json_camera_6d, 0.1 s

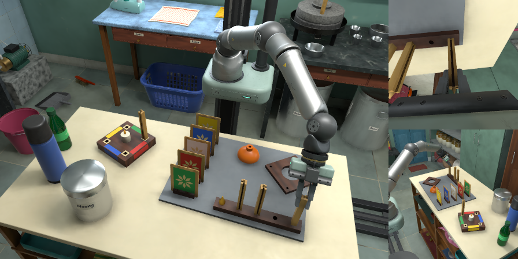R 307 209 876, -17 97 18, 95 21 -22, 16. Camera 884, 1 -74 -67
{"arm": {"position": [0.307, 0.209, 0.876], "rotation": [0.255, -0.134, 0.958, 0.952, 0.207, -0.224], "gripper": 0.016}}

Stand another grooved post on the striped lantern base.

{"arm": {"position": [0.307, 0.204, 0.872], "rotation": [0.255, -0.134, 0.958, 0.952, 0.207, -0.224], "gripper": 0.000}}
